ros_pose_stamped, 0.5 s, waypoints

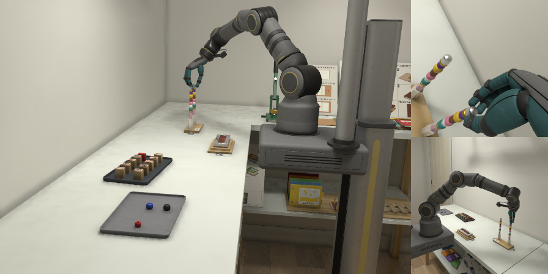R 448 -335 976, 0 -1 -100, 90 43 -1, 12, tips 12 28 105, 20 52 105, 5 52 105. Base. Camera 182 1402 1174, 12 -97 -23, -99 -13 3
pose: {position: {x: 0.4478, y: -0.3345, z: 0.9756}, orientation: {x: 0.532, y: 0.847, z: -0.005, w: 0.003}}
gripper: {position: 0.0115}
thumb: {thumb_x: 0.0124, thumb_y: 0.0277, thumb_z: 0.1047}
index: {index_x: 0.0201, index_y: 0.0521, index_z: 0.1051}
middle: {middle_x: 0.0051, middle_y: 0.0515, middle_z: 0.1049}
base: {forward: 0.0000, left: 0.0000, turn_left: 0.000}

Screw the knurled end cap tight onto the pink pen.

pose: {position: {x: 0.4434, y: -0.3325, z: 0.9751}, orientation: {x: 0.590, y: 0.808, z: 0.000, w: 0.004}}
gripper: {position: 0.0000}
thumb: {thumb_x: 0.0132, thumb_y: 0.0360, thumb_z: 0.1032}
index: {index_x: 0.0194, index_y: 0.0481, index_z: 0.1051}
middle: {middle_x: 0.0051, middle_y: 0.0473, middle_z: 0.1048}
base: {forward: 0.0000, left: -0.0003, turn_left: 0.000}
